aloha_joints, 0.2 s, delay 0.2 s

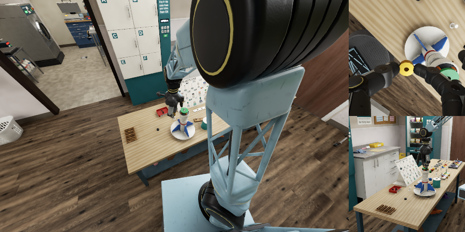R joints -49 11 -39 120 9 51 31, 556 120 320, 1 0 -100, 90 -44 1, 22, tips 0 -25 176, 30 94 176, 0 21 178, -30 95 177. Torso joints 506. Base. Camera 19 192 877, 67 -10 -74, -14 -99 0
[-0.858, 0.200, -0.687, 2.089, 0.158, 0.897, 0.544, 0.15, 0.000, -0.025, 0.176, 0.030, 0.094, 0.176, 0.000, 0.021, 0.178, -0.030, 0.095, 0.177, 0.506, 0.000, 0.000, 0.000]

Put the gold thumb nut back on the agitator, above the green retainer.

[-0.722, 0.196, -0.581, 2.065, 0.138, 0.910, -0.113, 0.05, 0.000, -0.012, 0.172, 0.030, 0.094, 0.176, 0.000, 0.003, 0.171, -0.030, 0.094, 0.177, 0.506, 0.000, 0.000, 0.000]
